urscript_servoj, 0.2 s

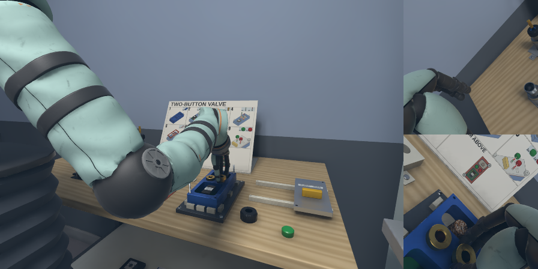R joints 4 35 -1 98 52 -73 27, 444 -384 62, 0 0 -100, 100 0 0, 21, tips 13 20 104, 19 53 105, 4 54 105. L joints 30 92 -22 121 93 -77 66, 429 361 328, 0 0 -100, -100 0 0, 81, tips 13 10 103, 18 -89 104, 3 -90 105. Torso joints 400. Base. Camera -129 -592 321, 89 41 -21, 41 -91 -3
servoj([0.0657, 0.6096, -0.0089, 1.7081, 0.9074, -1.2776, 0.4708]) # right
rq_move(190) # right
set_thumb([0.013, 0.020, 0.104]) # right
set_index([0.019, 0.053, 0.105]) # right
set_middle([0.004, 0.054, 0.105]) # right
servoj([0.5278, 1.6004, -0.3871, 2.1196, 1.6236, -1.3458, 1.1564]) # left
rq_move(0) # left
set_thumb([0.013, 0.010, 0.103]) # left
set_index([0.018, -0.089, 0.104]) # left
set_middle([0.003, -0.090, 0.105]) # left
set_torso([0.400])
set_base([0.000, 0.000, 0.0000])

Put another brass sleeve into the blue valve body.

servoj([0.0663, 0.6075, -0.0113, 1.6994, 0.9028, -1.2683, 0.4643]) # right
rq_move(237) # right
set_thumb([0.014, 0.035, 0.101]) # right
set_index([0.017, 0.044, 0.103]) # right
set_middle([0.004, 0.048, 0.103]) # right
servoj([0.5294, 1.5981, -0.3885, 2.1183, 1.6230, -1.3475, 1.1564]) # left
set_base([0.000, 0.000, -0.0001])
